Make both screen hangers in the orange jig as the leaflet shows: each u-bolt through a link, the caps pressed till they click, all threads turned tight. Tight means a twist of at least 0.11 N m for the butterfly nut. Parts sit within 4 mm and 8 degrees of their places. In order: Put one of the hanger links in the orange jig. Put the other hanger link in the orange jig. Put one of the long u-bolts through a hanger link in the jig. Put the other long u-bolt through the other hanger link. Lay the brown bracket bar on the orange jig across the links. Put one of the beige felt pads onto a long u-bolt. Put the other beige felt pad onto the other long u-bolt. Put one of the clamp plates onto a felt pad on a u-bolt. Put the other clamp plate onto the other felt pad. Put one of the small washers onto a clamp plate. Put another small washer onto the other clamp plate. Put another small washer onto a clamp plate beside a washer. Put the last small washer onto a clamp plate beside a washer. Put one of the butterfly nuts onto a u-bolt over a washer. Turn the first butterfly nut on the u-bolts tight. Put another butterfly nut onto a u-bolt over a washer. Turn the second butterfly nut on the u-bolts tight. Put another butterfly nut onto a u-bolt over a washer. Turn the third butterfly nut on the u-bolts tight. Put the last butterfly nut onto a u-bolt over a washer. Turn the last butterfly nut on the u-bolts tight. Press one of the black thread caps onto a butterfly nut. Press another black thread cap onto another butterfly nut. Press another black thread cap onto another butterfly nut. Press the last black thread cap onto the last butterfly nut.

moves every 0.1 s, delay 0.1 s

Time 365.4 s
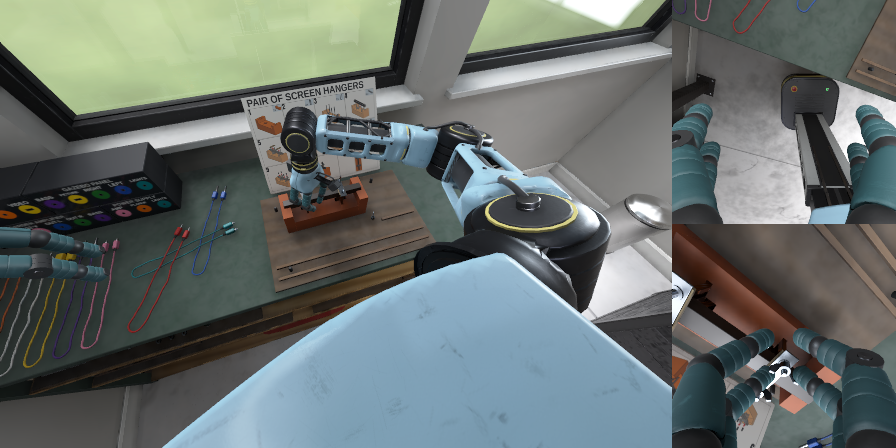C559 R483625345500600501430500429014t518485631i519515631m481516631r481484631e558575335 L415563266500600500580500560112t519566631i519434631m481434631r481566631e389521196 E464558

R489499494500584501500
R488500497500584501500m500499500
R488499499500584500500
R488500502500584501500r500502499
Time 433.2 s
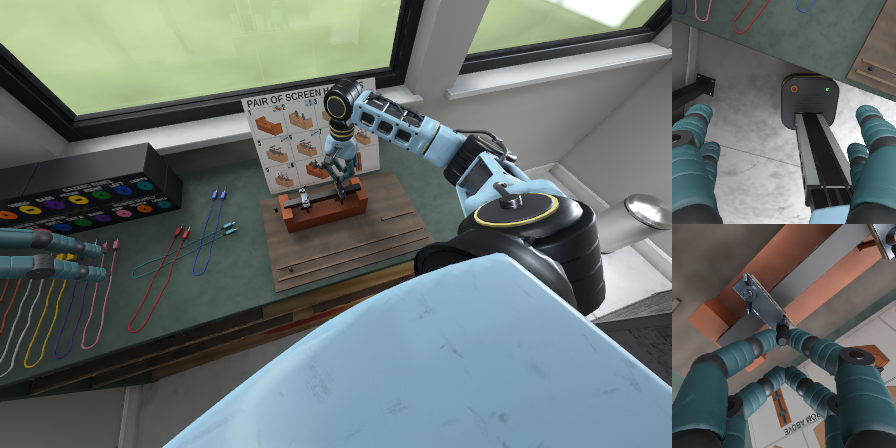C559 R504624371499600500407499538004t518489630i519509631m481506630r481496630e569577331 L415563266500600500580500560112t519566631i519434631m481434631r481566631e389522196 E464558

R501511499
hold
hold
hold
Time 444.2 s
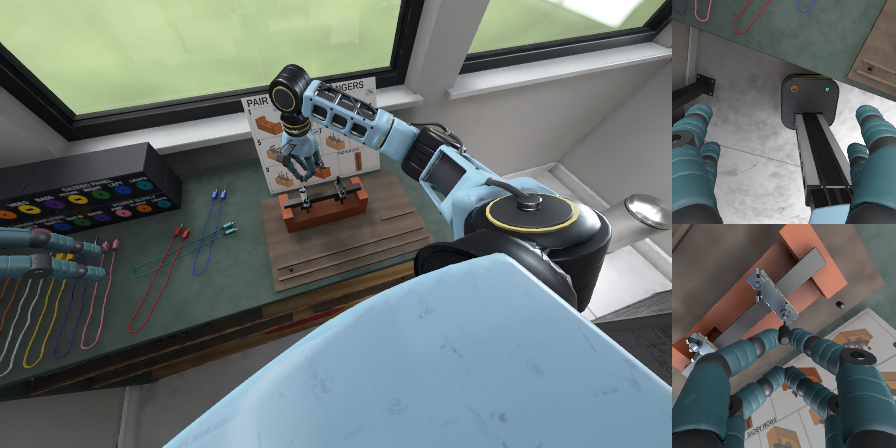C559 R479615363501600500407501538004t519490631i519511631m481506630r481495630e548577336 L415563266500600500580500560112t519566631i519434631m481434631r481566631e389521196 E464558

R500499499i502479490
Ri502479490
Ri502479490
Ri502479490
R501504498i502479489
R500512497501500501500i502479489
R500518497i502479489
R500519498501500501500i502479490
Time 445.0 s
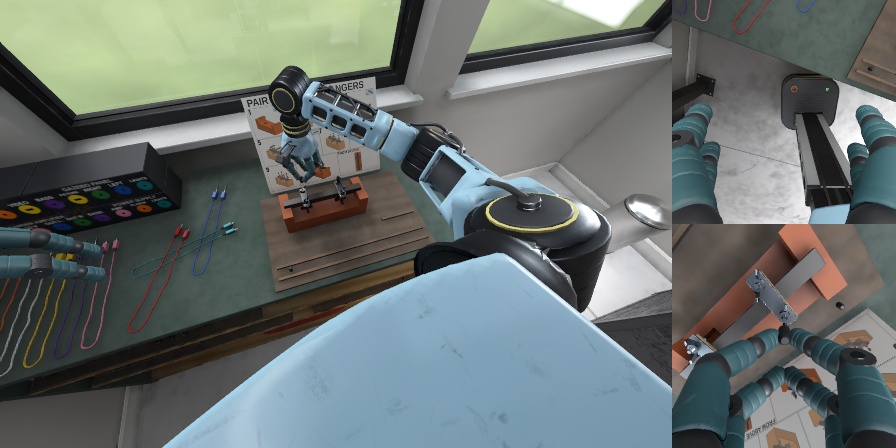C559 R479616363500600500407500538004t519490631i519511631m481506630r481495630e548578335 L415563266500600500580500560112t519566631i519434631m481434631r481566631e389521196 E464558

R501516499i502479490
R501512499i502479490
R501508499i502479489
Ri502479489
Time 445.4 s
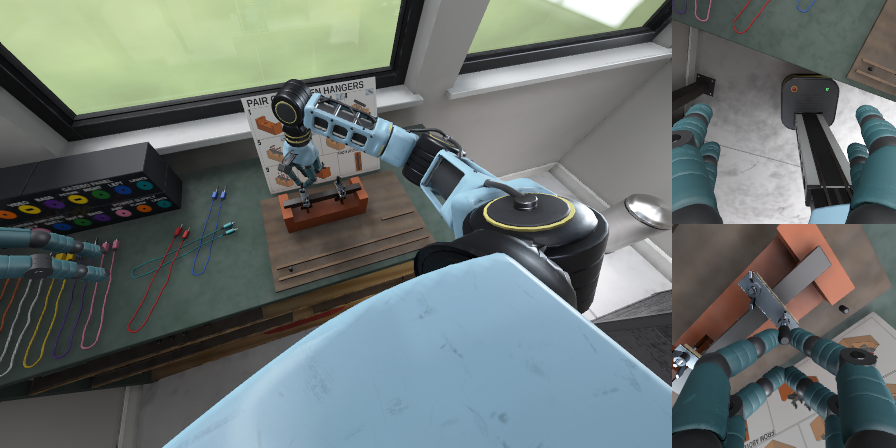C559 R479622363500600501407499538004t519490631i519511631m481506630r481495630e549579334 L415563266500600500580500560112t519566631i519434631m481434631r481566631e389521196 E464558

Ri502479489
Ri502479489
Ri502479489
Ri502479489
Ri502479489
R500501499t499516492i502473485m500479487r500521487
R500503498t499517492i502472484m500478486r500522486
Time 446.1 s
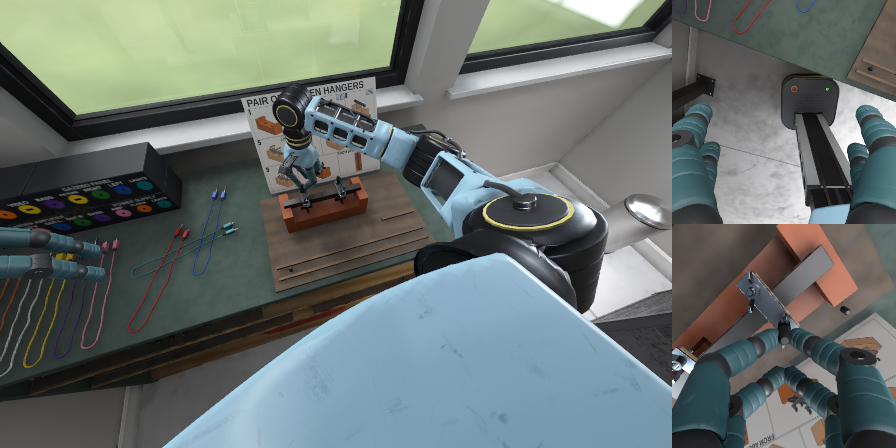C559 R479622363500600501407499538004t519490631i519511631m481506630r481495630e549579334 L415563266500600500580500560112t519566631i519434631m481434631r481566631e389521196 E464558

R500505498i502472484m500477486
R500506499i502472484
R500508499i502472484
R500510499t501517492i502472484
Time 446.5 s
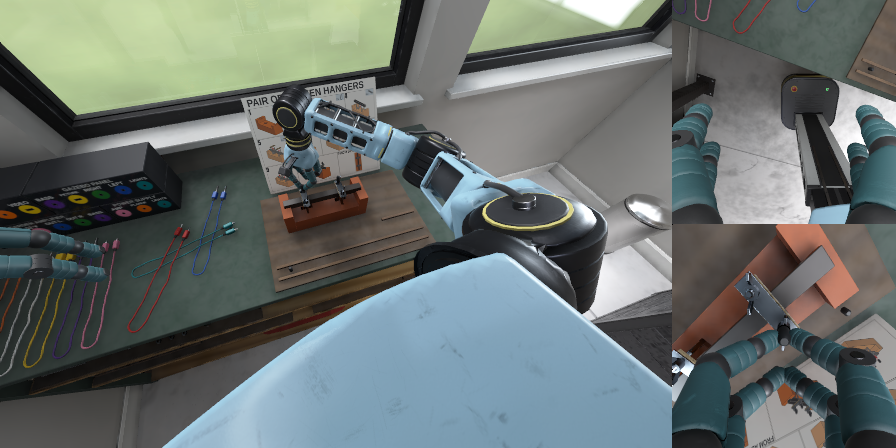C559 R478623363499600501407499538004t517490631i519510631m481505630r481495630e549580334 L415563266500600500580500560112t519566631i519434631m481434631r481566631e389522196 E464558

R501510499i502472484
Ri502472484
R501509499i502473484
Rt501518491
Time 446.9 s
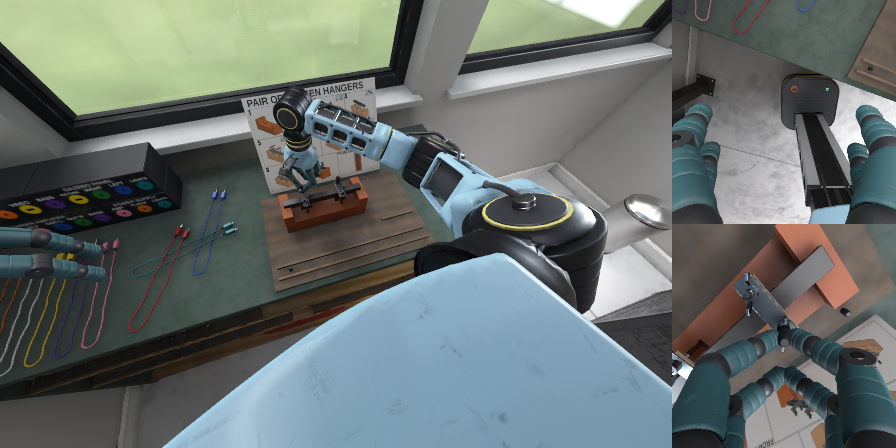C559 R478624363499600500407499538003t518491630i519510631m481505630r481495630e549580334 L415563266500600500580500560112t519566631i519434631m481434631r481566631e388522196 E464558

hold
hold
hold
R502505499t500509496i500484493m500487493r500513493
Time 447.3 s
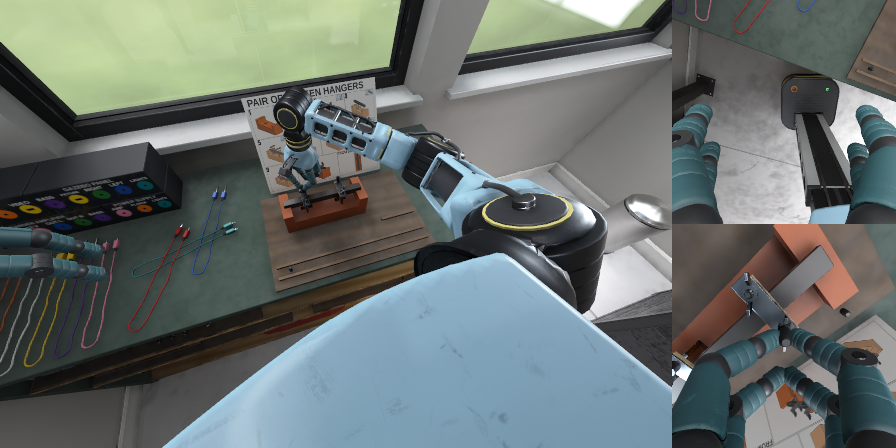C559 R478624363499600500407499538003t518492630i519511631m481505630r481495630e549580334 L415563266500600500580500560112t519566631i519434631m481434631r481566631e389522196 E464558

R502503499t500501500i500498500m500499500r500501500
R501501499t500498500i500502500m500502500r500498500
R501498499501500499500t500495500i500503500m500504500r500496500
R501495498t500493500i500505499m500507500r500491500
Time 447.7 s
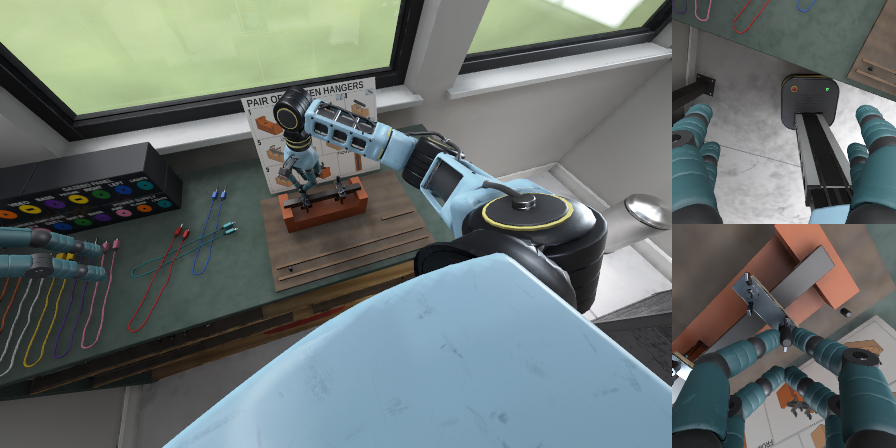C559 R478624363499600500407499538007t518490630i519513631m481507630r481493631e549580334 L415563266500600500580500559112t519566631i519434631m481434631r481566631e389521196 E464558

R501492498t500492501i500505499m500508500r500491500
Rt500496501i500503500m500507501
R501496499i500501500
hold
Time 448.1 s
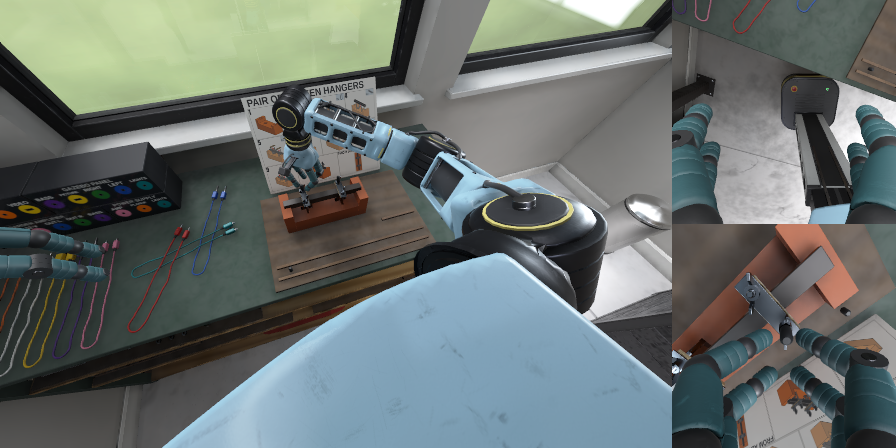C559 R478623363500600501407499538019t518483631i519518631m481515630r481485631e549580334 L415563266500600500580500559112t519566631i519434631m481434631r481566631e389521196 E464558

Rm500502500r500499500
Rm500501500
hold
R501498499
R501493499
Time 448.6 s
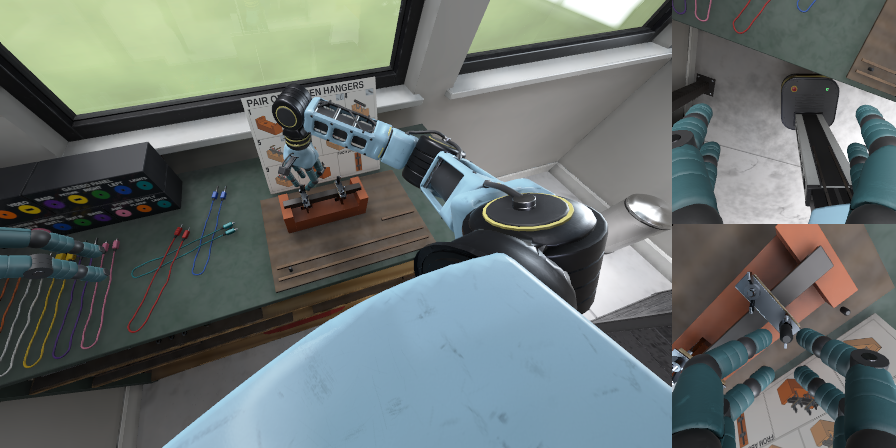C559 R478623363500600501407499538019t518483631i519518631m481517631r481484631e549580334 L415563266500600500580500560112t519566631i519434631m481434631r481566631e389521196 E464558

R500485500500499500500
R494478503500494500500
R486475507500487500500
R469481515500474500500
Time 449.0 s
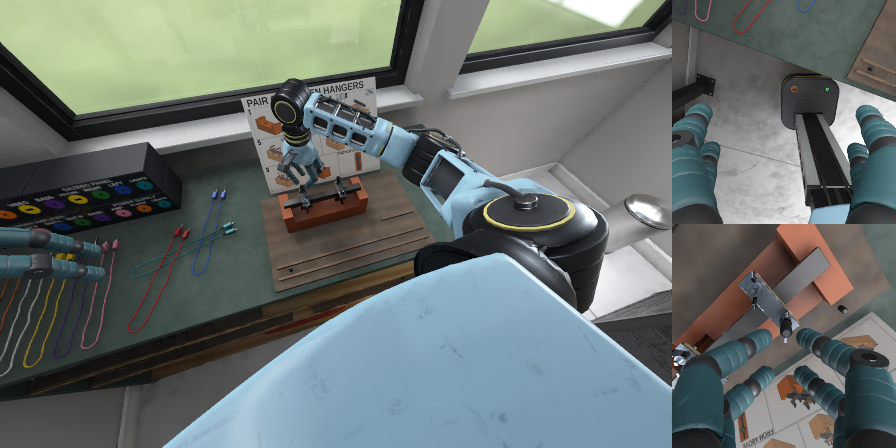C559 R477618363500600501406499535019t518483631i519518631m481517631r481484631e547578335 L415563266500600500580500560112t519566631i519434631m481434631r481566631e389521196 E464558

R454492522500462499500
R450514524500459499500
R454534522500462500500
R464552517501470500500
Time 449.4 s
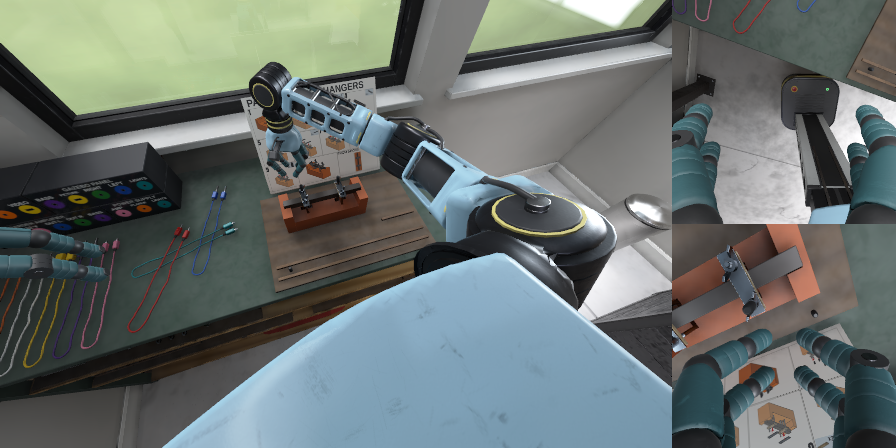C559 R465617370500600499400500500019t518483631i519518631m481517631r481484631e530573335 L415563266500600500580500559112t519566631i519434631m481434631r481566631e389521196 E464558

R473559513501476501500
R481555509502482501500
R487544507502487501500
R492528504
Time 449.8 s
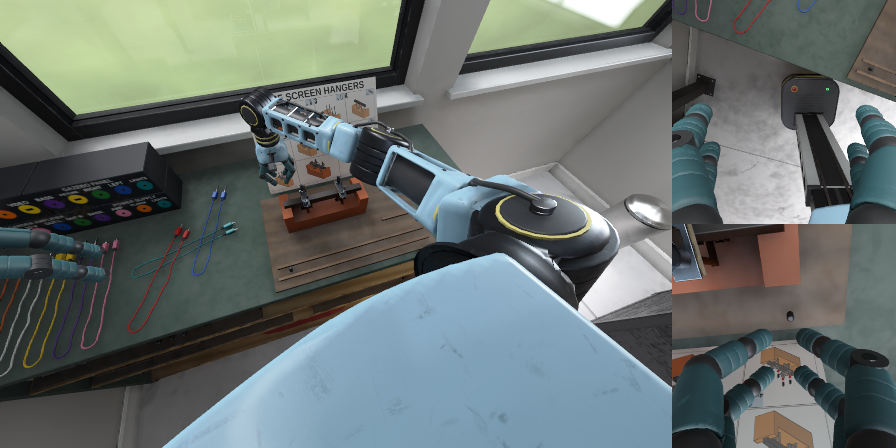C559 R456634374500600499403500474019t518483631i519518631m481517631r481484631e518574330 L415563266500600500580500559112t519566631i519434631m481434631r481566631e389521196 E464558

R497515502501496501500
hold
hold
hold
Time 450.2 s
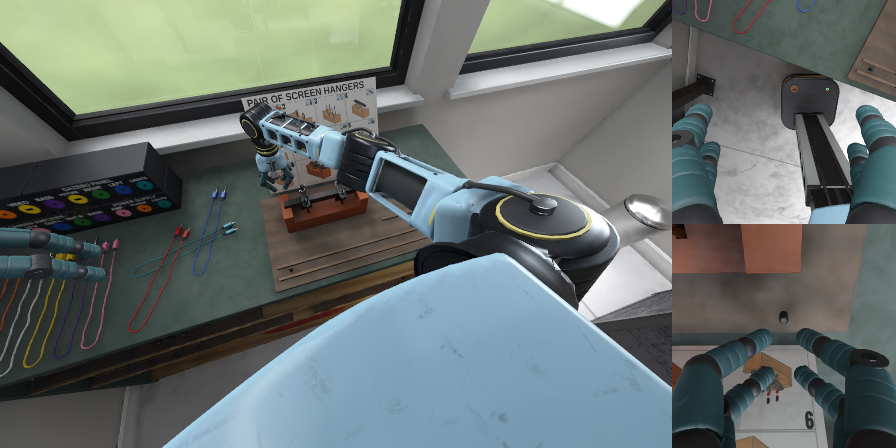C559 R454640375500600500405500469019t518483631i519518631m481517631r481484631e515574328 L415563266500600500580500559112t519566631i519434631m481434631r481566631e389521196 E464558

hold
hold
R501499499
R501504499
R501512498
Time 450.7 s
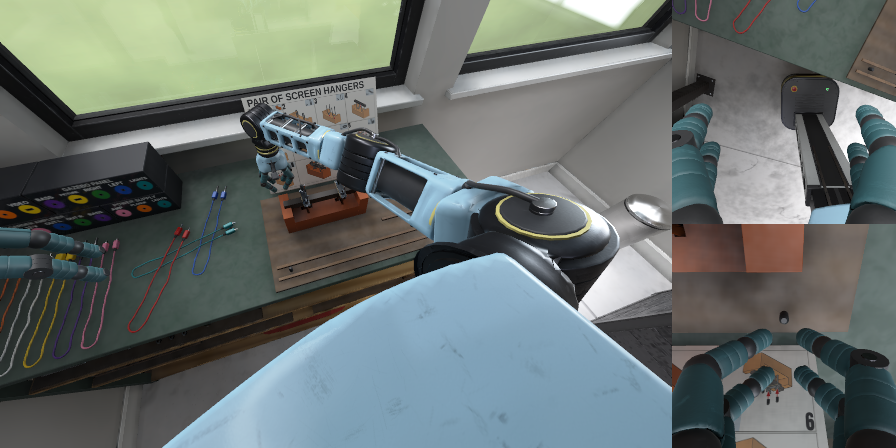C559 R454640375500600500405500469019t518483631i519518631m481517631r481484631e515574328 L415563266500600500580500560112t519566631i519434631m481434631r481566631e389521196 E464558

R501521498500500499500
R501527497
R501526498
R501521498
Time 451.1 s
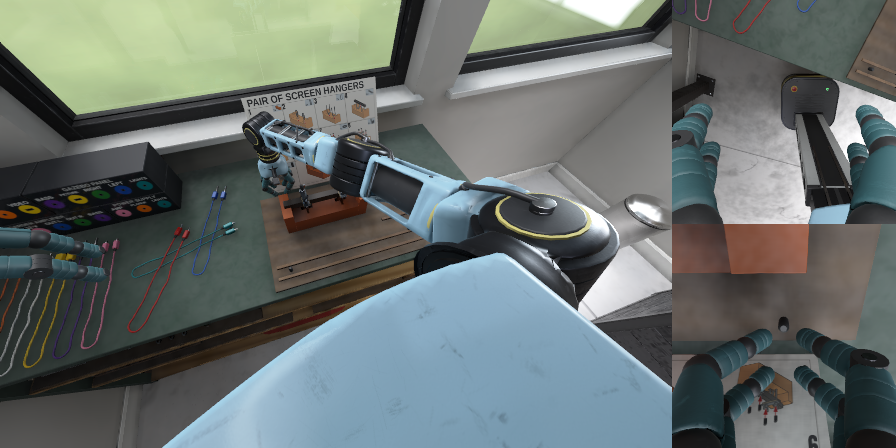C559 R454646375500600500405500469019t518483631i519518631m481517631r481484631e511574326 L415563266500600500580500560112t519566631i519434631m481434631r481566631e389521196 E464558

R502513498
hold
hold
hold
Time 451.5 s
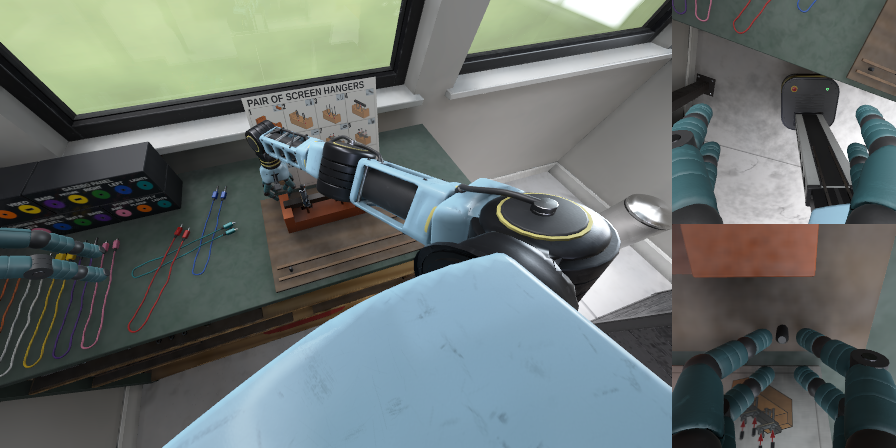C559 R454651375501600500405500469019t518483631i519518631m481517631r481484631e506573322 L415563266500600500580500559112t519566631i519434631m481434631r481566631e389521196 E464558

hold
Rt500504500i500496500m500496500r500504500
R502499498
Rt500504500i500496500m500496500
Rt500504500i500496500m500496500r500504500
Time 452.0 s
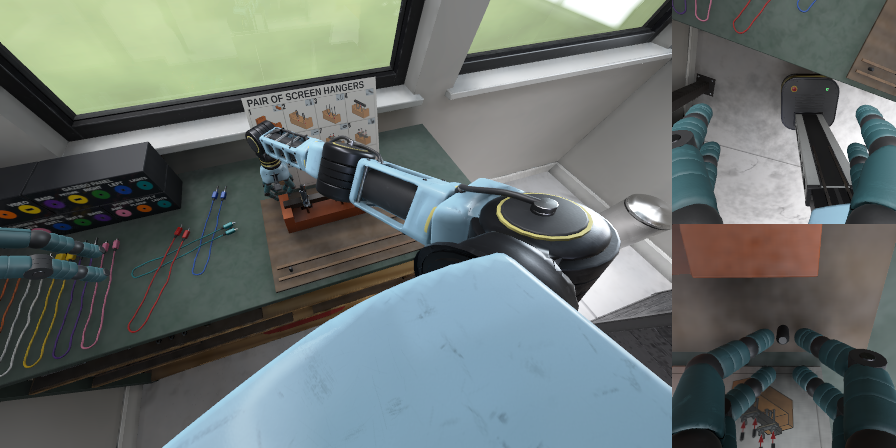C559 R454651375501600500405501469012t518486631i519515631m481514631r481486631e505573322 L415563266500600500580500560112t519566631i519434631m481434631r481566631e389521196 E464558

Rt500504500i500496500m500496500r500504500
Rt500504500i500496500m500496500
Rt500499500i500501500m500496500r500504500
Rm500496500r500504500
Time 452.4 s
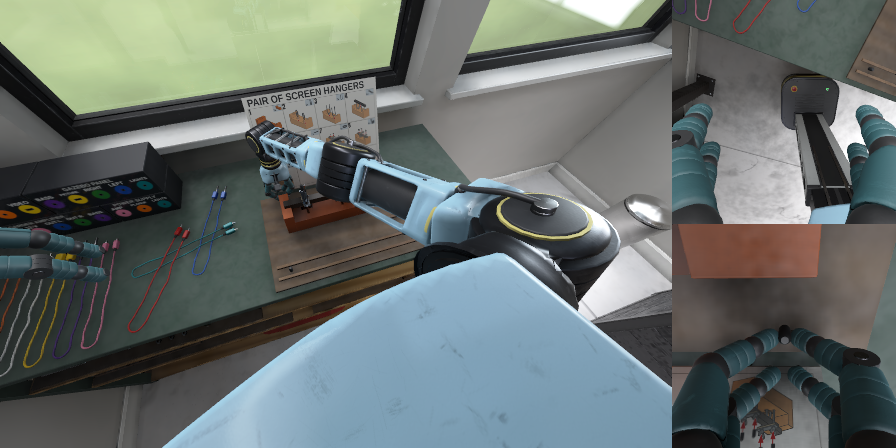C559 R454651375501600500405501469008t518489631i519513631m481510631r481490631e505573322 L415563266500600500580500560112t519566631i519434631m481434631r481566631e389521196 E464558

Rm500496501
Rm500496500r500504500
Rt500504499i500495498m500496498r500503498
Rt500509497i500487495m500489494r500511495
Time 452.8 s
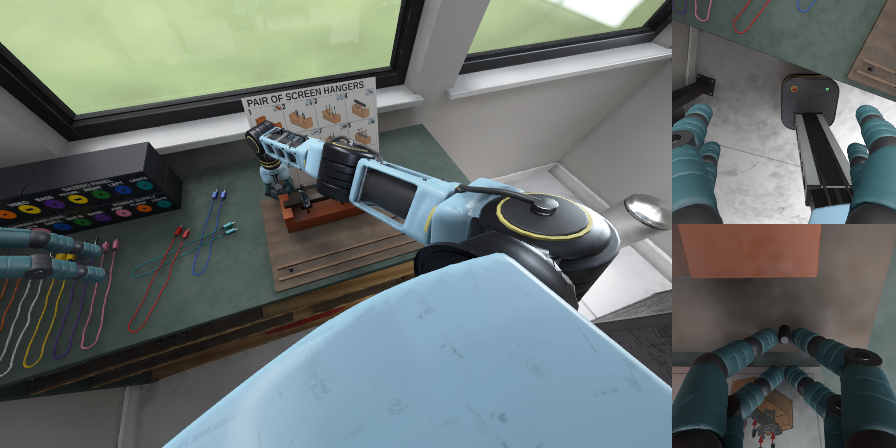C559 R454651375501600500405501469010t518488631i519514631m481507632r481493631e505573322 L415563266500600500580500560112t519566631i519434631m481434631r481566631e389521196 E464558

Rt500505500i500496500m500498499r500503500
Rt500502499i500496499m500494498r500505498
Rt500506497i500489495m500487494r500512494
Rt500511494i500481490m500480489r500519489
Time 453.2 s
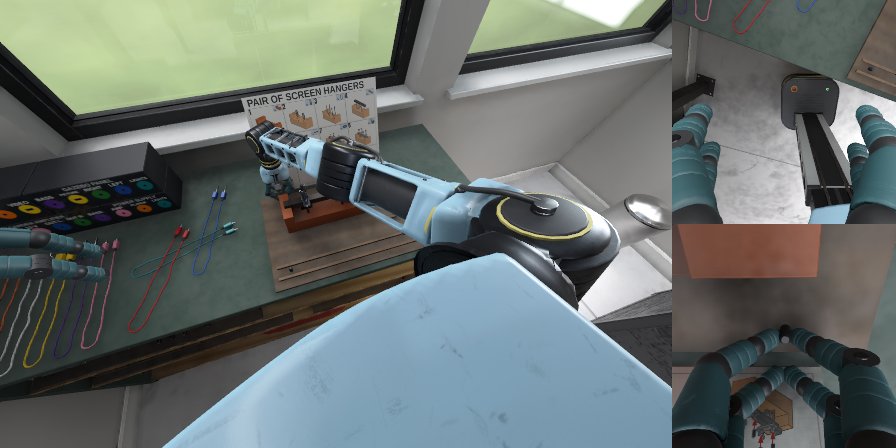C559 R454651375501600500405501469007t518490631i519513631m481506631r481493631e505573322 L415563266500600500580500559112t519566631i519434631m481434631r481566631e389521196 E464558

hold
hold
Ri500483492
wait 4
R502493498
R503485498500501501500
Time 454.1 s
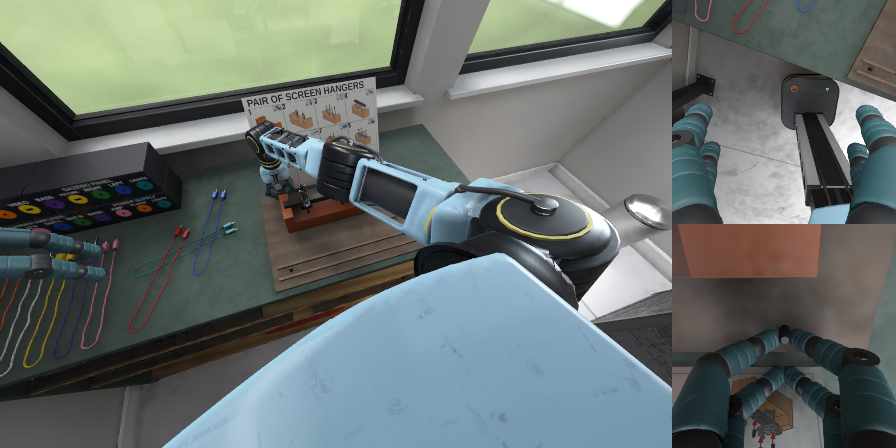C559 R454651375501600500405501469004t518491630i519511630m481505631r481494630e505573322 L415563266500600500580500560112t519566631i519434631m481434631r481566631e389521196 E464558

R506471496500504501500
R510458493500508501500
R516446488500514500500e547500524
R521437484500519500500
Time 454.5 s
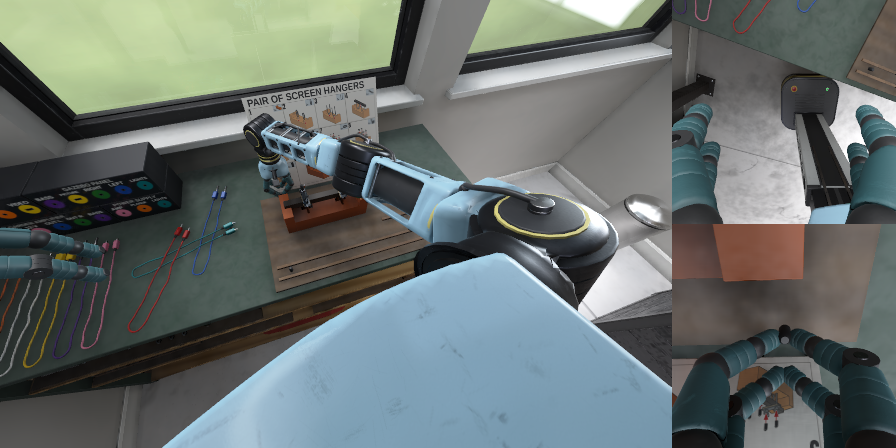C559 R455644374500600500404500472004t518491630i519511630m481505631r481494630e515576327 L415563266500600500580500560112t519566631i519434631m481434631r481566631e389522195 E464558

R524432481500523500500
R527433479499527500500
R536445473499537500500
R545460467499547499500e549505506
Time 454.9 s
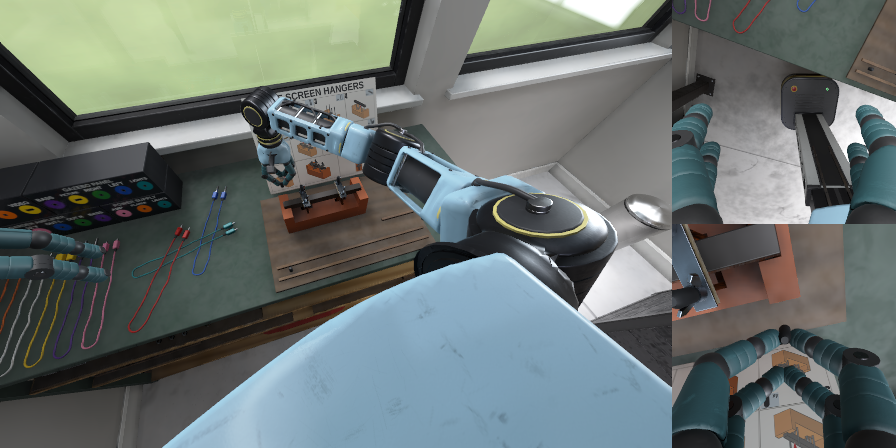C559 R461625369499600501400499494004t518491630i519511630m481505631r481494630e529575334 L415563266500600500580500560112t519566631i519434631m481434631r481566631e389522196 E464558

R552477462499554499500e557505504
R554488461499556499500e560499502
R546496465499548500500e552496500
R536499472498538500500e539496498
